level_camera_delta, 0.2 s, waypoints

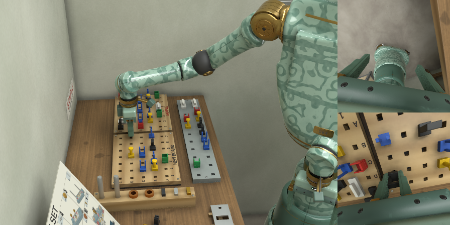R -146 921 1376, 1 100 0, 9 0 -100, 21. L 401 875 891, 0 100 0, -85 0 52, 110. Base. Camera 1774, 0 52 85, 100 0 0

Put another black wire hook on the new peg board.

R500503500500500500479 L500500500 B500500500
